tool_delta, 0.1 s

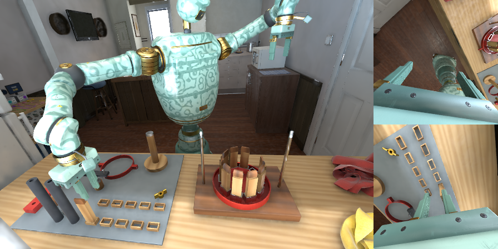R -327 381 352, 0 100 1, -32 1 -95, 30. L 416 116 827, 0 100 0, -81 0 -59, 110. Base. Camera 543, -4 47 88, 100 9 0

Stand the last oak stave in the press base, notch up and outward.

R468514502499500484500 L500500500 B500500500
